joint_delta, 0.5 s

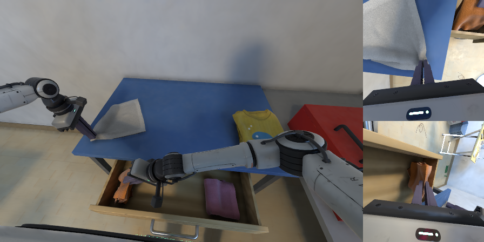R joints 64 3 -108 93 -129 29 -74, 307 231 765, 0 72 -69, 0 69 72, 8. L joints 74 69 -89 83 92 -72 -63, 469 445 808, 3 -10 -99, -97 -25 0, 5. Torso joints 352. Base. Head 6 49. Camera 148 8 1319, 66 7 -75, 10 -99 0

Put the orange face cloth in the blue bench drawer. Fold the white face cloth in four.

R477560484523473462483496 L500500500500500500500502 E499500
